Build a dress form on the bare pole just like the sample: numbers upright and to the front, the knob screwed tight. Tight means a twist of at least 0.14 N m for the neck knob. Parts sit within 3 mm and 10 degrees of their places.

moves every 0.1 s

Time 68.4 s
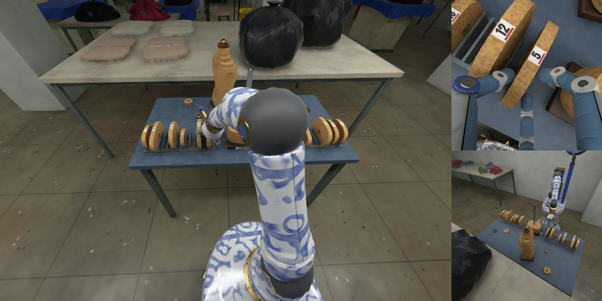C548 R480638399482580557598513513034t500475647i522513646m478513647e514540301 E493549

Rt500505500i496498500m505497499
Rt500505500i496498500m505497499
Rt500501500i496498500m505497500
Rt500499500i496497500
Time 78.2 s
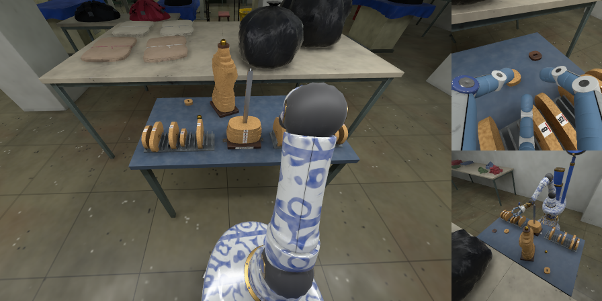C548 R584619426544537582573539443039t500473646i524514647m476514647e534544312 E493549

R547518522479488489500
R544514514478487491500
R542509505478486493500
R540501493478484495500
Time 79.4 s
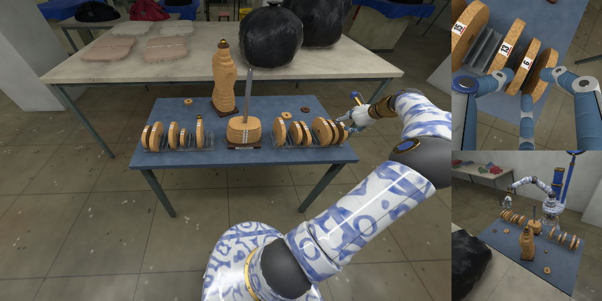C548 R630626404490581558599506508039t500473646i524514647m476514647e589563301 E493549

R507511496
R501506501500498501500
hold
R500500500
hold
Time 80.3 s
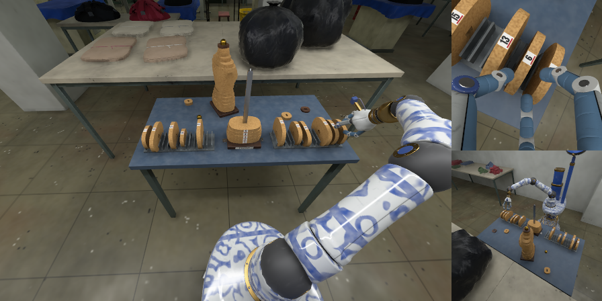C548 R631631404487580558599509510039t500473646i524514647m476514647e592567302 E493549

R499516504
R499517504500501500500
R499517504
R500514504
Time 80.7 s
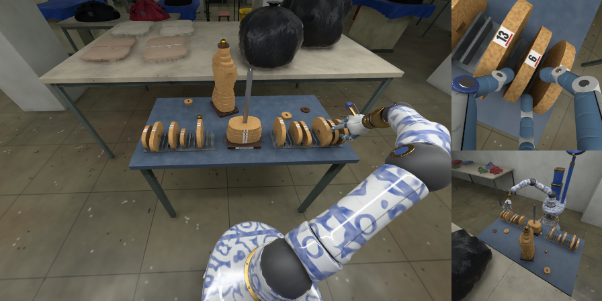C548 R630638406487581558599509509039t500473646i524514647m476514647e593570304 E493549

R501511502
R501506501
hold
Rm500502500
Rt500502500i498499500m503500500
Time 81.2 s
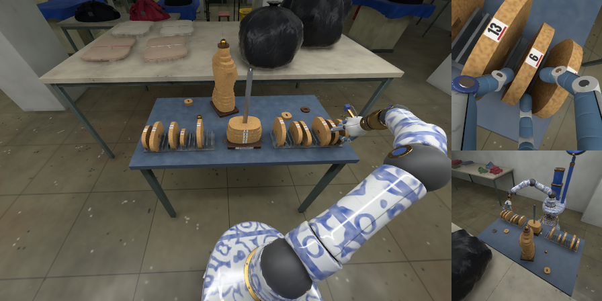C548 R630641407488581558599509509039t500473646i524514647m476512647e594571304 E493549

Rt500505500i496497500m505499500
Ri496497500
Rt500505500i496497500m505499500
Rt500505500i495498500m505499500
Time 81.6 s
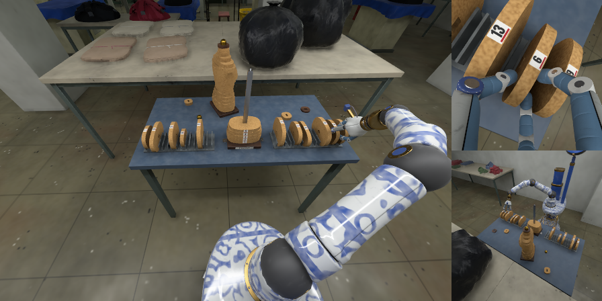C548 R631641407488581558599509509029t500478647i520511647m481510647e594571304 E493549

Rt500499500i495498500m505498500
Rt500499500i495497500m505498500
Ri495496500m501500500
Ri495496500m499501500
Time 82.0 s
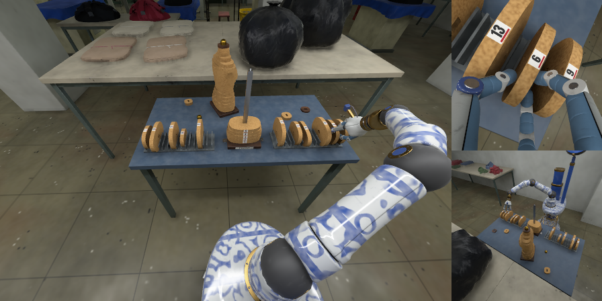C548 R631641407488581558599509509023t500477647i514509647m484509647e594571304 E493549

Ri495496500
Ri494496499
Ri494496499
Ri493495499
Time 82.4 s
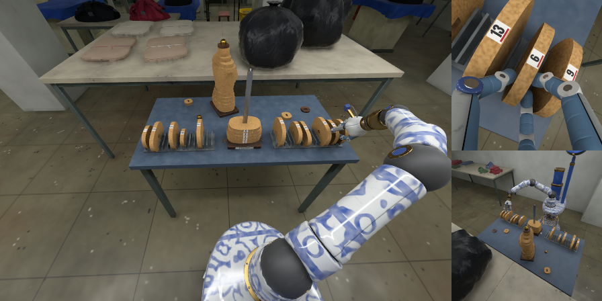C548 R631641407488581558599509509021t500476647i510507648m483509647e594571304 E493549

Ri494495499
Rt500506498i494495496m505498498
Rt500513495i487490490m514492493
Rt500520491i479486483m522488487
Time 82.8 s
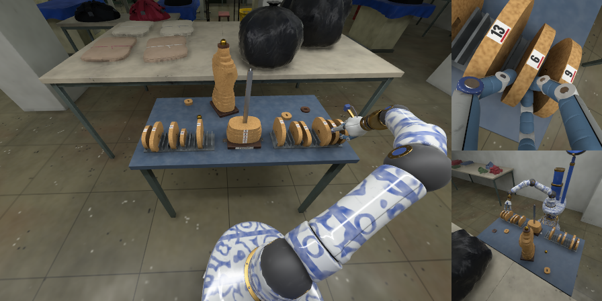C548 R631641407488581558599509509012t500477647i503506646m490506644e594571304 E493549

Rt500521490i480484482m519489487
Rt500522490i482484484m517489488
Rt500521490
R500498500
R500493500
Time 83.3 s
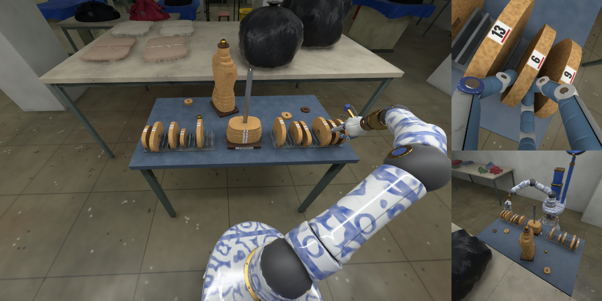C548 R631640407487581558599509509010t500478647i503506645m492506643e594571304 E493549

R499485500
R499474501501501500500
R498465504502503499500
R495459512505508498500
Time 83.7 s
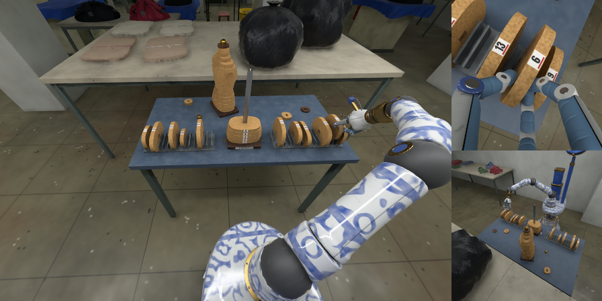C548 R630630407489580559599508507010t500478647i503506645m492506643e591567304 E493549

R492459521508513497500
R488464530512517497500
R482470537515520497500i483483485
R473480539517520499500
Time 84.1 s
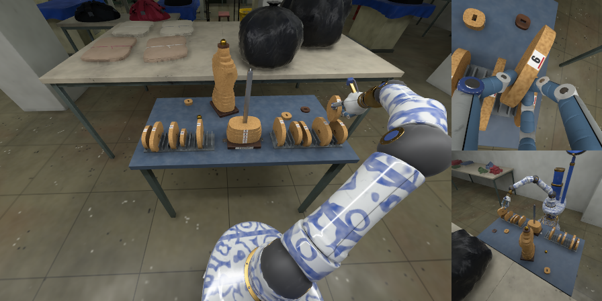C548 R626614420509569572599505484010t500478647i503506645m492506643e580558305 E493549

R464490537519519502500
R459496531522517505500
R454497524523515507500
R451492514522514509500
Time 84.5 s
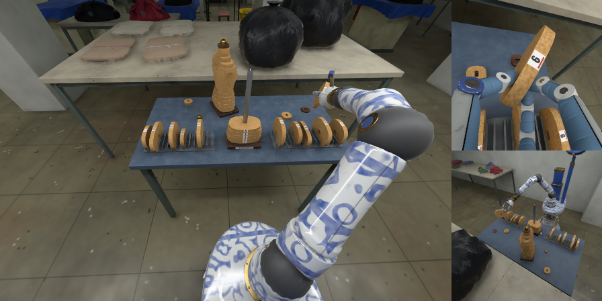C548 R609610434525546585591520463010t500478647i502506645m492506643e569552308 E493549

R449484506521513510500e471485500
R449474497519513511500i484483486e466482495
R449468490517512512500e465480489
R451465484516512513500
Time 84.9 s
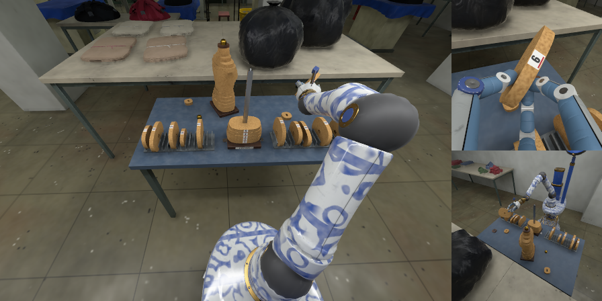C548 R587599433536526590577546456010t500478647i502506645m492506643e555544306 E493549

R452463482516511513500
R453463480516510513500i485482485
R454464478516509514500
R454465477516508514500
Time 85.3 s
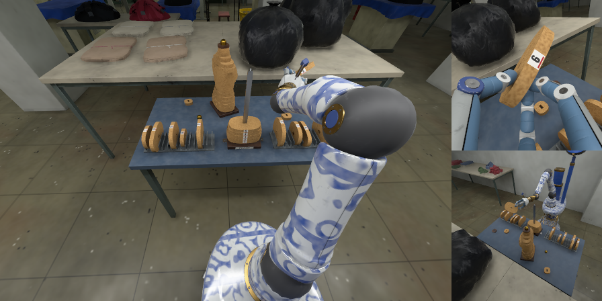C548 R567583424546512588558571460010t500478647i502506645m492506643e542537297 E493549

R453465476517508513500
R453465475517507514500
R452467475517506515500
R449471477517506515500
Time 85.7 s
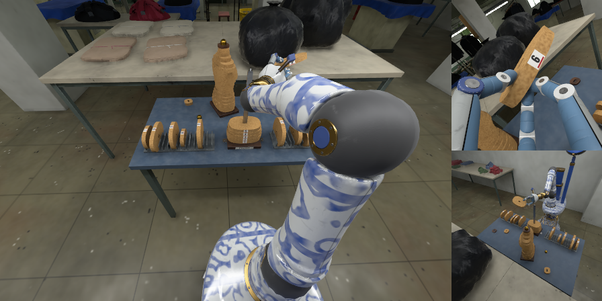C548 R547568412554501584537590475010t500478647i502506645m492506643e534533288 E493549

R446476480516505515500
R443483484515504516500
R442491487513503516500t500522489i486481486m516490489
R451503492510502513500
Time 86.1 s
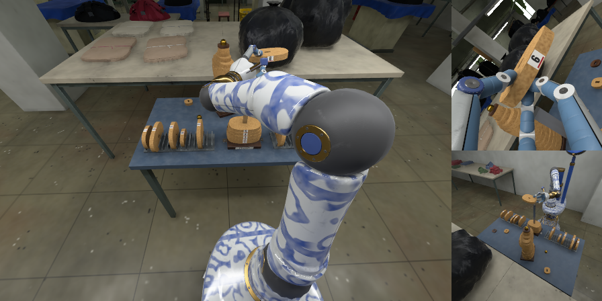C548 R523560404560496580514599495010t500478647i502506645m492506643e529534291 E493549

R464512495507502509500
R480514499504501505500e498509523
R492512501
hold
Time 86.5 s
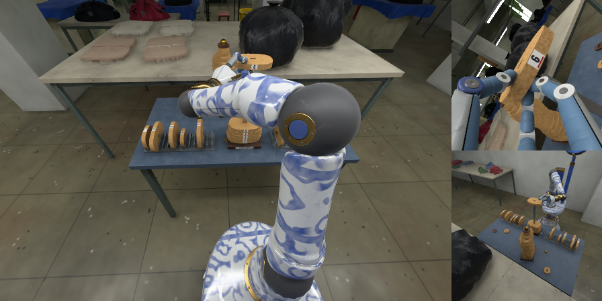C548 R513565402561496579505600502010t500478647i503506645m492506643e528537299 E493549

hold
hold
hold
R500502501500499499500
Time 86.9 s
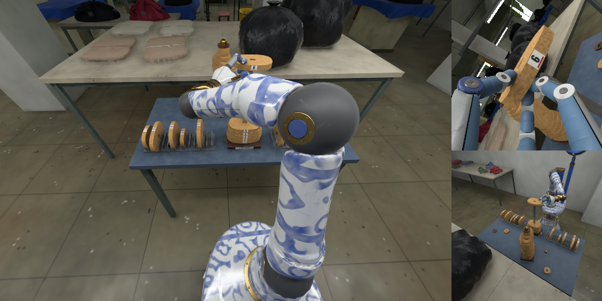C548 R513565403561495579505600502010t500478647i503506645m492506643e528537299 E493549

R500504501
R500507501500499499500
R500510501500498499500
R500512501t499522489i487480486
